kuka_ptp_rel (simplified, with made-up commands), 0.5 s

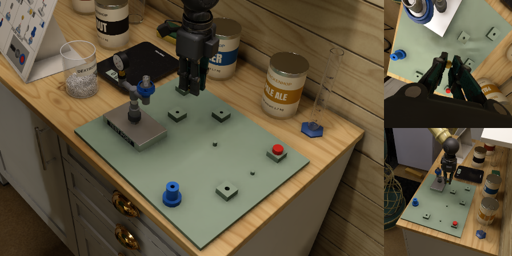R joints 140 -5 -27 86 24 -61 53, 815 -395 180, 0 0 -100, 99 13 0, 14. Torso joints 594. Camera 123 -903 827, 60 43 -68, 63 -77 6

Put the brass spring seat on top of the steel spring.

PTP_REL {A1 9.46, A2 -5.68, A3 1.81, A4 9.61, A5 0.59, A6 -1.06, A7 0.99}
GRIP(9.7)
